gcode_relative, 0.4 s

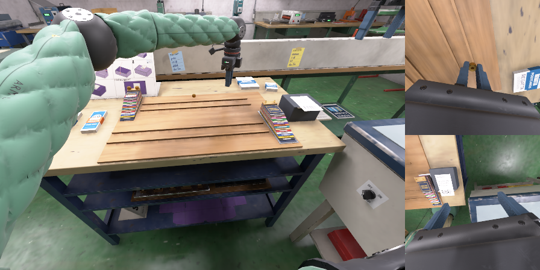R 599 -718 308, 0 0 -100, 0 -100 0, 110. L 821 -318 98, 0 0 -100, 78 -62 0, 17. Camera 144 -28 400, 74 -18 -65, -24 -97 0

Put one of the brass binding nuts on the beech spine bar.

T1 G91 G1 X-0.1 Y0.1 Z0.1
T2 G91 G1 X-76.6 Y-56.1 Z-0.2 A0.3 B-0.2 C15.5 S14.3
